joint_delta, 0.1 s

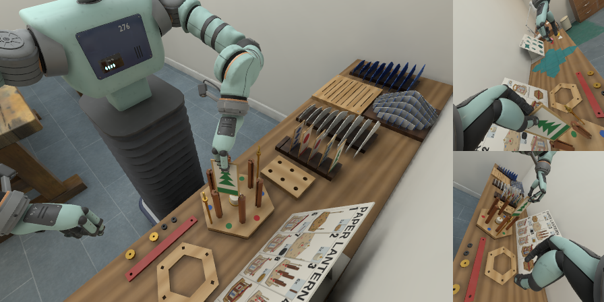R joints 68 92 -72 107 127 -50 -15, 460 -318 291, 0 0 -100, 64 77 0, 16, tips 13 20 104, 13 60 105, 5 36 62. L joints 67 23 -41 83 88 -87 27, 534 -32 298, -1 -5 -100, -55 84 -3, 0, tips 13 -32 104, 17 -43 106, 3 -45 104. Torso joints 329. Base. Camera 785 -234 689, -51 44 -74, 70 71 -7

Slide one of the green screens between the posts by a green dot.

Rt500499500i500500500m500500500 L496499498502496503500500t502490497i500503498m500502499
